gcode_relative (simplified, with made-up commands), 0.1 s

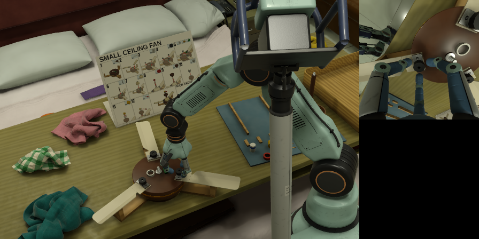R 343 323 97, 0 0 -100, 99 15 0, 36, tips 0 -26 146, 23 13 146, -23 14 147. Base. Camera -707 728 1290, 70 -28 -65, -42 -91 -6

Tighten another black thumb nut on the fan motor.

G91 G1 X0.0 Y0.0 Z-1.2 A0.0 B0.0 C0.0 S35.8
